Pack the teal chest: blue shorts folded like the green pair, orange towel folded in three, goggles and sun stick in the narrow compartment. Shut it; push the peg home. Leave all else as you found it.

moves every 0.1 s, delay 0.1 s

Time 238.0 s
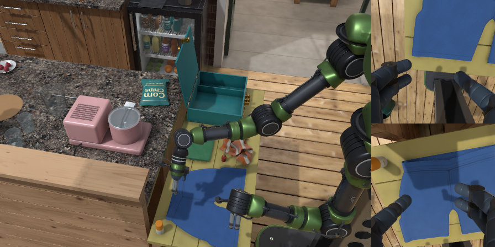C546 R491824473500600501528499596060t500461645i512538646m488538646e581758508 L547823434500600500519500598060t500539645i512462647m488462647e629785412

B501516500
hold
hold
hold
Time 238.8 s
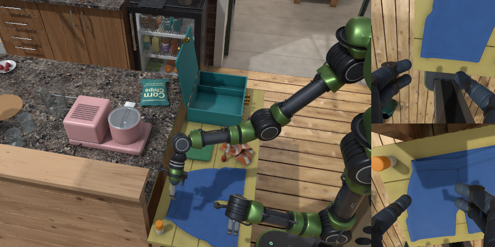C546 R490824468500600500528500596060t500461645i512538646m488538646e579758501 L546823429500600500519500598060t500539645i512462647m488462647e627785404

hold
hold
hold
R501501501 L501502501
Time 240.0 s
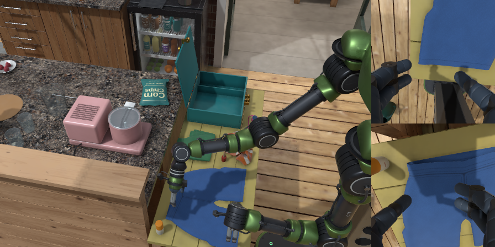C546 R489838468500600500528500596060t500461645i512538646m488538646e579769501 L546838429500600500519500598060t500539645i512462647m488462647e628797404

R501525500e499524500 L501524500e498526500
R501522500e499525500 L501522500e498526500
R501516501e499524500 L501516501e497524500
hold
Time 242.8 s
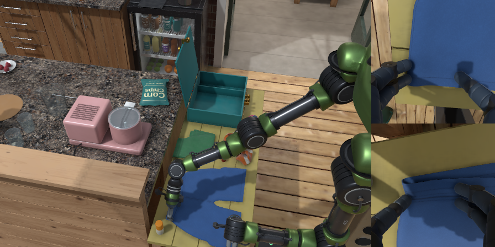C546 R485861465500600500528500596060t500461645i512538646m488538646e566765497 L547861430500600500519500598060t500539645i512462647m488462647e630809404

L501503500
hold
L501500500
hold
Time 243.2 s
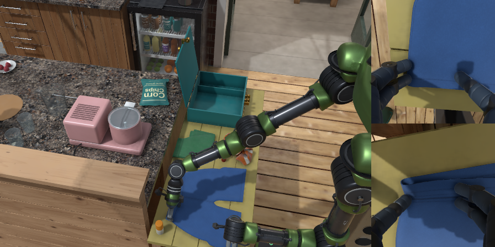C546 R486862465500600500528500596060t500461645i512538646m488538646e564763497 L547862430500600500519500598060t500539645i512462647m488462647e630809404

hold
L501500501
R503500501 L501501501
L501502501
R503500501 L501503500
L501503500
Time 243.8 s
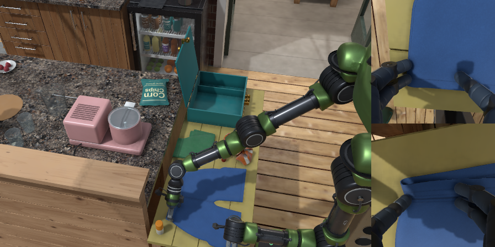C546 R486862465500600500528500596060t500461645i512538646m488538646e565763497 L547862430500600500519500598060t500539645i512462647m488462647e630809404

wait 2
Ri500501500
hold
Rt500500501m500501500
Lt500500501m500499501
Rt500501501
hold
Ri500501501
R502500501 Lt500501500
hold
Rt500500499
hold
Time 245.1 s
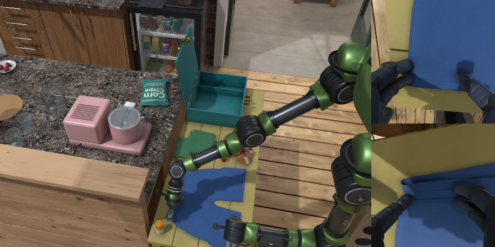C546 R486862465500600500528500596060t500461646i512538647m488538646e564763497 L547863430500600500519500598060t500539646i512462647m488462647e630809404

R503501501i500502500
hold
hold
R503501501
Lm500498501
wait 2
Rt500505500i500495500m500495500 Lt500495500i500505500m500505500
hold
R503502501 Lt500495500i500505500
Rt500505500i500495500m500495500 Lt500495500i500505500m500505500
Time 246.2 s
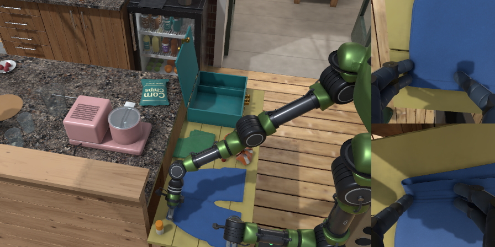C546 R486862465500600501528499596055t500464645i512536646m488536646e564763497 L547863430500600500519500598055t500537646i512465647m488464647e630809404

Rt500505500i500495500m500495500 L501503500t500495500i500505500m500505500
Lt500495500i500505500m500505500
Rt500505500i500495500m500495500 Lt500495500i500505500m500505500
Rt500505500m500495500 L501502500t500494500i500505500m500505500
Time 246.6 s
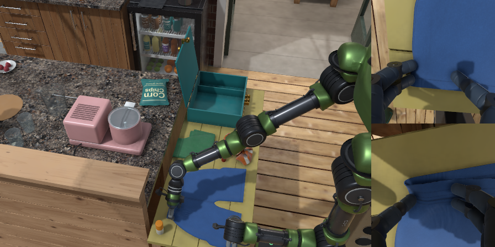C546 R486862465500600501528499596047t500468645i512533646m488532647e564763497 L547863430500600500519500598048t500533646i512470647m488468646e630809404

Rt500505500i500495500m500495500 Li500505500m500505500
Rt500505500m500495500 Lt500494500i500505500m500505500
Rt500505500i500496500m500495500 L501503500t500494500i500505500m500504500
Rt500505500i500496500m500495500 Lt500494500i500505500m500504501
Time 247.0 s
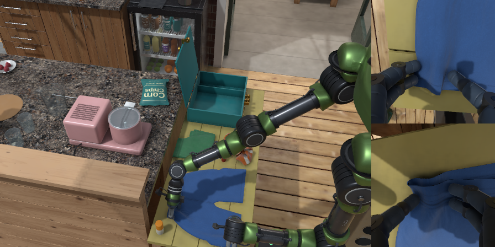C546 R486862465500600501528499596039t500473645i512529646m488529647e564763497 L547863430500600500519500598038t500529646i512475647m488472646e630809404

R503501501t500505500i500496500m500495500 Lt500494500i500505500m500504501
Rt500505500i500496500m500495500 Lt500494500i500506500m500504501
Rt500505500i500496500m500495500 Lt500494500i500506500m500505500
Rt500505500i500496501m500495500 L502502500t500494500i500506500m500505500
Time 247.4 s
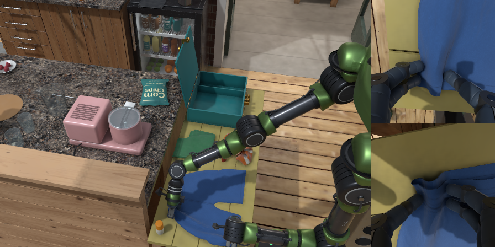C546 R486862465500600501528499596030t500478645i512525646m488525647e564763497 L547863430500600500519500598028t500524646i512479647m488476647e630809404

Rt500505500i500496501m500495500 Lt500494500i500506500m500505500
Rt500505500i500496500m500495500 Lt500494499i500506499m500505500
Rt500505500i500495500m500495500 L501503499t500493499i500506499m500505500
Rt500505500i500495500m500495500 Lt500493499i500506499m500505500
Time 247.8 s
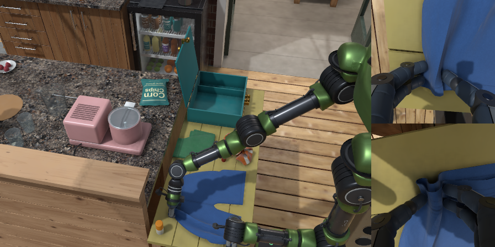C546 R486862465500600501528499596020t500484646i512522646m488520647e564763497 L547863430500600500519500598018t500519646i512485647m488482647e630809404

Rt500505500m500495500 Lt500499500m500505500
Rt500505500i500496500m500495500 Li500505500m500505500
Rt500505500i500496500m500495500 Li500505500m500505500
R502502501t500505500i500496501m500494500 Li500505500m500505500
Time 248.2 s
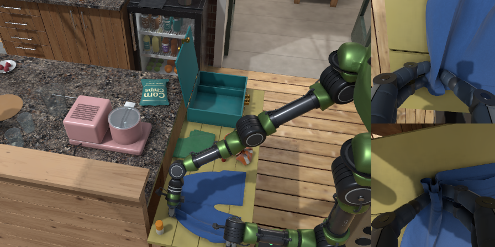C546 R486862465500600500528499596011t500489646i512517646m488516647e564763497 L547863430500600500519500598012t500517646i512489647m488487647e630809404

Rt500506500i500496501m500494500 Li500506500m500505500
R502502501t500506500i500496501m500494500 Li500506500m500505500
Rt500501499i500494500m500493499 Li500506499m500505500
R502502501i500493499m500497499 Li500507499m500505500
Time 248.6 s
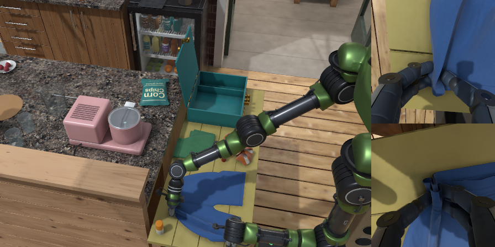C546 R486862465500600500528500596004t500492647i512514647m488513648e564763497 L547863430500600500519500598007t500517646i512493647m488492647e630809404

R502502501t500508497i500494498m500493498 Lm500505500
R502501500t500520491i500488495m500486494 Li500505499m500505500
Rt500529484i500481491m500479490 Lt500497499i500503499m500501500
Rt500531481i500478489m500476488 Lt500487495i500511495m500507496
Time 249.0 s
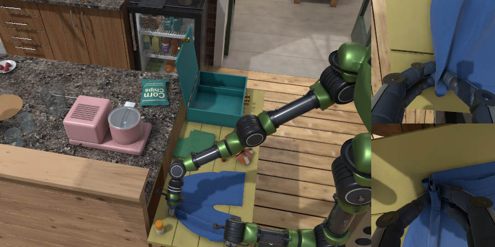C546 R486862465500600500528500596002t500492646i512512647m488511647e564763497 L547863429500600500519500598004t500518646i512497648m488496647e630809404

Rt500530481 L502503501t500477489i500518490m500515492
Lt500471484i500523486m500520488
Lm500519489
R502501501
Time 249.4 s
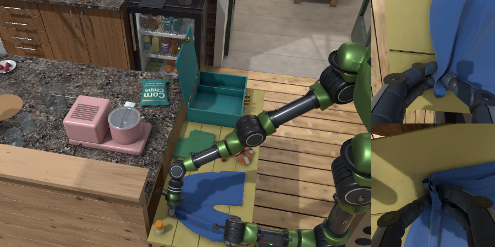C546 R486862465500600500528500596001t500493646i512512647m488511647e564763497 L547863430500600500519500598000t500515644i512498647m488499645e630809404

Lt500473486
hold
L502503500
hold
R502502501
hold
hold
R502501501
hold
hold
hold
hold
R502502501
hold
R502501501
hold
hold
hold
R502502501
hold
R502501501
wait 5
R501499501499500500500e510515504 L503495501
R502495503498500501500e520532507 L503487503
R503491504497500501500e523536509 L503479505499499500500
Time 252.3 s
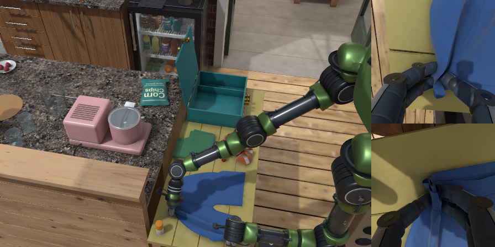C546 R486862465500600500528500596001t500493646i512512647m488511647e565764497 L547862430500600500519500598000t500515644i512498647m488499645e630810404

R504488505497499501500 L503475507
R503486506496499501500 L504474509
R503487506496499501500 L504474510
R502487506496500501500 L504474511
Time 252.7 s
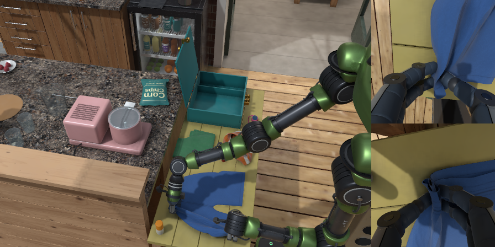C546 R487859466499600496527504596001t500493646i512512647m488511647e572775500 L548854432500600499518501598000t500515644i512498647m488499645e630809403

R503488506497499501500 L503474513500499500500
R502488508496499501500 L504475516
R503489509496499501500 L505475518499499500500
R503489510496500501500 L506475521
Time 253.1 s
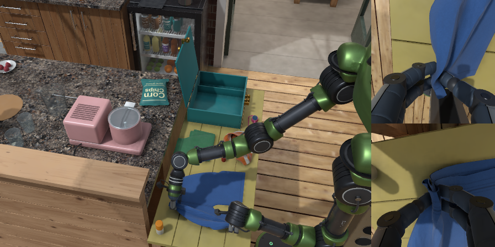C546 R487855469498600491526509596001t500493646i512511647m488511647e575779502 L549845437500600499517501598000t500514644i512498647m488499645e629810403

R504489511496500501500 L506475524
R504489512496499501500 L507477527499499500500
R504491513496499501500 L507479529
R504493513496499501500 L507483530
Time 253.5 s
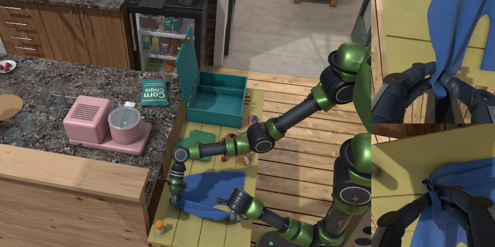C546 R488851472498599487525513596001t500493646i512511646m488511647e578783505 L551837445500600498516503599000t500513644i512498647m488499645e626810404

R503494513496499501500 L507487530
R504495514496499501500 L507490532500499500500
R504496514496499501500 L508492533
R504497515496500501500 L509494535499499500500
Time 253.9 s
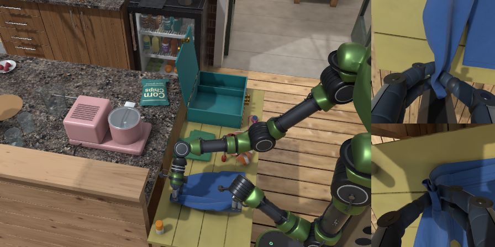C546 R489849477497598482524518595001t500493646i512511646m488511647e580785508 L552832456500600497516503599000t500513644i512498647m488499645e622810405

R504497515496500501500 L508495535
R504498515496499501500 L508496535
R504498515496499501500 L508497535500499500500
R504499514496499501500 L508499534499499500500
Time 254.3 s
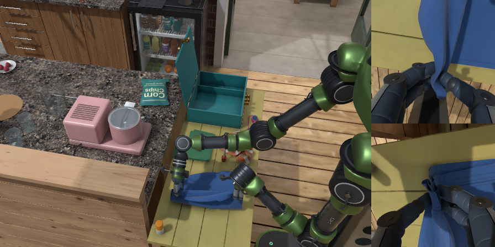C546 R490849482496597477523523595001t500493646i512511646m488511647e582786512 L555831468500600496515504599000t500513644i512498647m488499645e618810408

R504500515496499501500 L508502533
R504502514496499501500 L508506532
R504503514496500502500 L508510532500499501500
R504505513496500501500 L508513531500499501500
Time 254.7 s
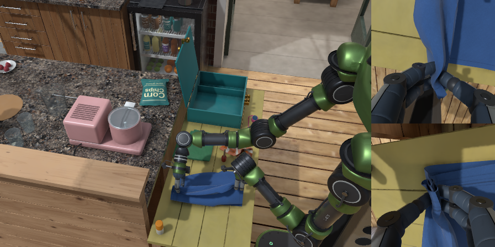C546 R491849487495596472521528594001t500493646i512511646m488511647e583787515 L557832480500600494514506599000t500513644i512498647m488499645e614809412

R504505512496500501500 L507515529499499501500
R503506511497499501500 L507516526
R502506510497499501500 L506516524
R502506509497499501500 L506517521500500500500
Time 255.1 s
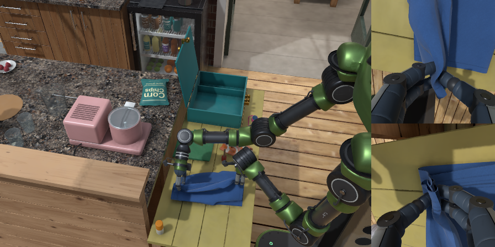C546 R492851491494595468520532592001t500493646i512511646m488511647e584788518 L559838490499600493513507599000t500513644i512498647m488499645e613809415

R502506508496500501500 L505518519499499500500
R503507507497500501500 L505519517
R503507506497500501500 L505520516
R502507506497499502500 L505521513
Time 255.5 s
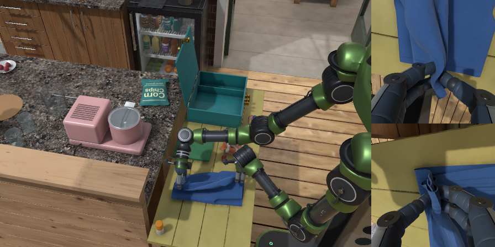C546 R492854494493593464520536591001t500493646i512511646m488511647e583787520 L560844497499600492512509599000t500513644i512498647m488499645e612808418

R501507505497499501500 L504520511500500500500
R501505503498500501500 L503513507
L502506503
L502501500500500500500
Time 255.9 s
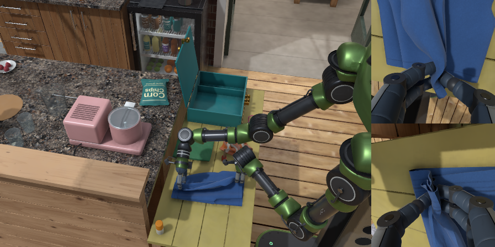C546 R492856496493592461519539590001t500493646i512511646m488511647e582786521 L561850501499600491511509599000t500513644i512498647m488499645e611808420

hold
hold
hold
hold
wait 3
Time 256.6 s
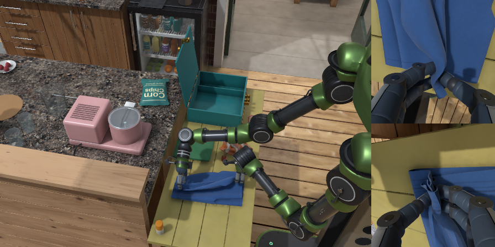C546 R492856496492592461519539590001t500493646i512511646m488511647e582786521 L561851501499600491511509599000t500513644i512498647m488499645e611808420

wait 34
R500497496501500500500 L500494493
R499494493 L499489486501501500500
R499492491502500500500 L497485479501502500500
R499492489502500500500 L497483476
R499492488503500499500 L496482473501503499500
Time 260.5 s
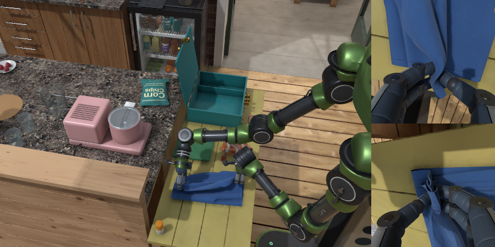C546 R492855494493592462519538590001t500493646i512511646m488511647e582786521 L560848497498600492512508599000t500513644i512498647m488499645e612808418

R498492488503500499500 L496482472
R498492488503501499500 L495482471501502500500
R498492487504501500500 L495482470501502500500
R499492487504500500500 L495482469502501500500
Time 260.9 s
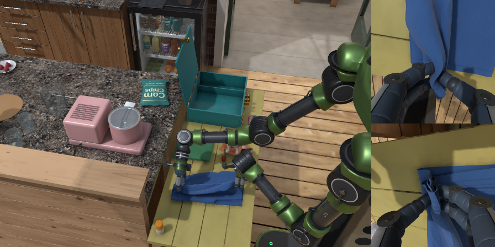C546 R491853490494594466519535592001t500493646i512511646m488511647e582786518 L559842488499600493515507599000t500513644i512498647m488499645e614809414

R499492486505500500500 L495483468502501499500
R499493486505500499500 L495486469502500499500
R498495486505500499500 L495491469502500499500
R498497487504500499500 L495497471502500500500
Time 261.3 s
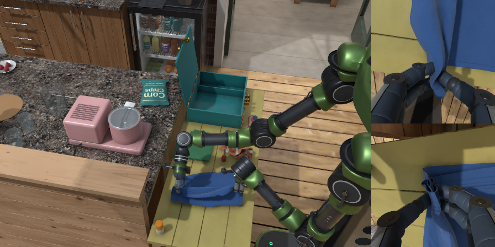C546 R491850486494596471520530593001t500493646i512511646m488511647e583787515 L557836477499600496516504599000t500513644i512499646m488499645e617809410

R498499488504500499500 L495502472502500500500
R499501489504500499500 L495507474502500500500
R500502489 L496509477502500499500
R500502493502500500500 L498507484
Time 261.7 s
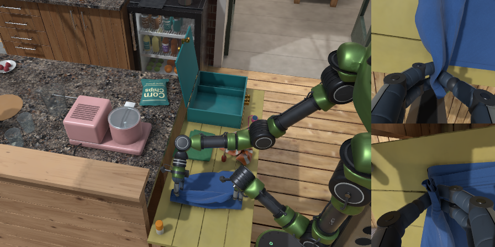C546 R490850482495597476520524595001t500493646i512511646m488511647e581786512 L555836468500600499516501599000t500513644i512499646m488499645e620810406

hold
hold
R501499500 L501500500
hold
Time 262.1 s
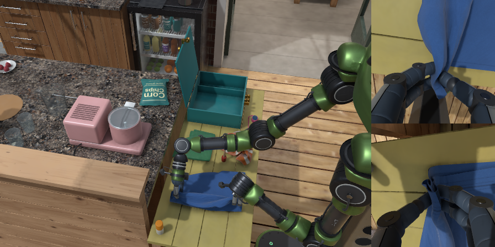C546 R489851480496597478520523595001t500493646i512511646m488511647e581785511 L554838464500600500516500599000t500513644i512499646m488499645e622810405

hold
hold
R501499499
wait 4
R502500504499500500500 L503501507500500501500
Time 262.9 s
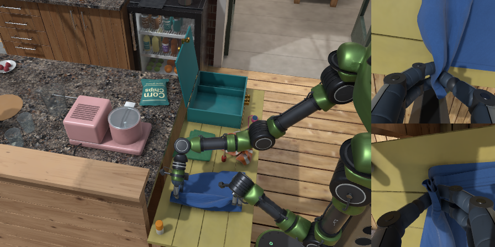C546 R489851480496597478520523595001t500493646i512511646m488511647e581785511 L554838464500600500516500599000t500513644i512499646m488499645e622810405

R502501508497500501500 L504503515499500501500
R503502512496501501500 L505506522498500501500
R504503514495501501500 L505507525498500501500
R504504515495500501500 L506509526498500501500
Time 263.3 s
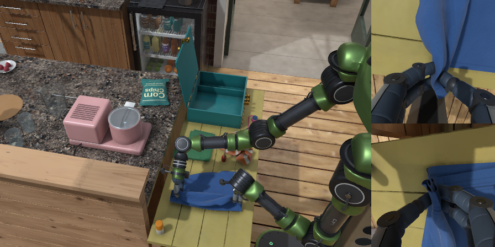C546 R490851482495597475520526594001t500493646i512511646m488511647e581786513 L555840469500600498516502599000t500513644i512499646m488499645e621810406

R504504514494500501500 L506511526498500501500
R504505513495500501500 L507513526497500501500
R504505513495500501500 L506515526497500501500
R504506512495500501500 L506517526497500501500
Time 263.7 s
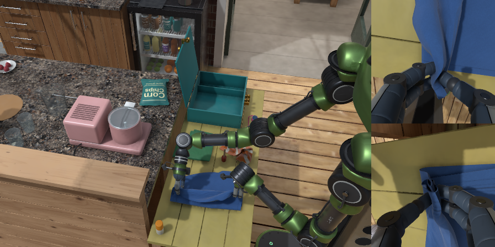C546 R491853487494595468520532593001t500493646i512511646m488511647e582786516 L557844478499600495516505599000t500513644i512499646m488499645e618810408

R503505512495500501500 L506519525497500501500
R503505511496500501500 L506518525497500501500
R503505511496500501500 L506517524497500501500
R503505510496500501500 L506516523497500501500
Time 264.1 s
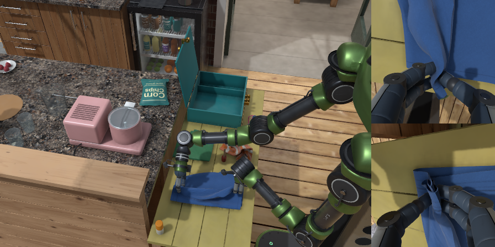C546 R491855491493593463519537591001t500493646i512511646m488511647e582786519 L558851486498600490515510598000t500513644i512499646m488499645e616809412

R503505508496500501500 L506515523497500501500
R503505508496500501500 L506514521496500501500
R503504506496500501500 L505512519
R502502504 L503508512498500500500
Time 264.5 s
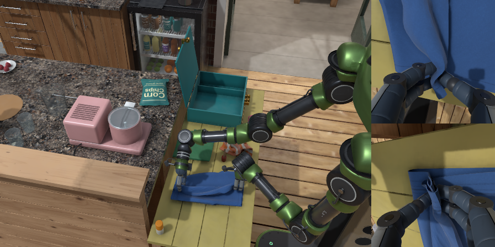C546 R492858494492591459519542589001t500493646i512511646m488511647e581785521 L560856494497599486515515598000t500513644i512499646m488499645e613808417

L502503506
hold
hold
Rt500529481m500477488 Lt500476487i500521488m500517490
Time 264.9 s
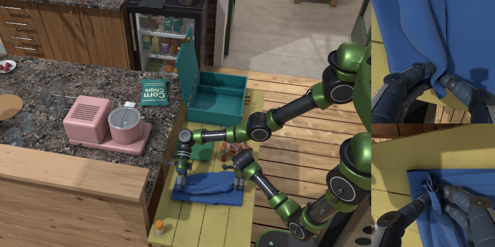C546 R492858495492590457519544588001t500493646i512511646m488511647e580784522 L560857497497599485515516598000t500513644i512499646m488499645e612808420

Rt500518489i500488494m500486493 Lt500485492i500510493m500507495
Rt500495497i500506499m500505498 Lt500504499i500488499m500487500
Rt500478500i500518501m500517500 Lt500517501i500478500m500478501
Rt500474500i500521501m500520500 Lt500521503i500476501m500475502
Rt500478501m500517501 Li500477501m500478502
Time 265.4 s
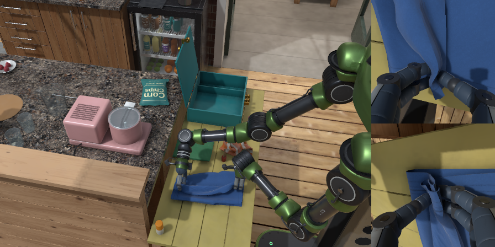C546 R492858495492590457519544588011t500487644i512516646m488516646e580784522 L560857497497599485515516598009t500516643i512490645m488490645e612808419

Rt500491500i500507500m500508500 Lt500507501i500487501m500488501
Rm500502500 Li500494500
Rt500501500 Lm500499500
hold
